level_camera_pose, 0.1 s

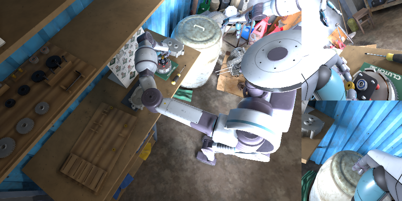R 560 1033 1072, 1 100 0, -68 0 73, 119, tips 21 -14 152, 30 130 154, 6 130 155. L 34 1095 891, 1 100 1, -92 1 -38, 10, tips 24 -37 134, 26 -80 135, 9 -54 93. Base. Camera 1185, -5 90 43, 100 5 0
R640758518501600500432500573119t500500500i500500500m500500500 L508774473501600501408501462010t500500500i500500500m500500500 B500500500

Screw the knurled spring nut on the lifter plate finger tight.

L508774473501600501408501462008t500498500i501503500
